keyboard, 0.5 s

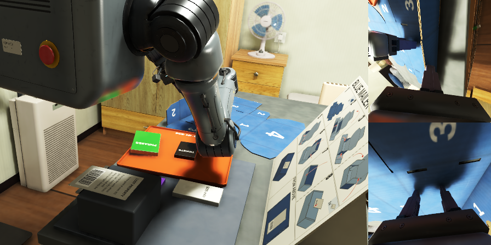R 153 458 1148, 24 90 36, -83 0 55, 50. L 37 390 1237, 63 77 -1, -58 48 66, 0. Base. Camera 1403, 3 38 92, 100 -7 0

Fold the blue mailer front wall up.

R> a2 r34 w3 L> a31 r11 w20 i2 q2 j3
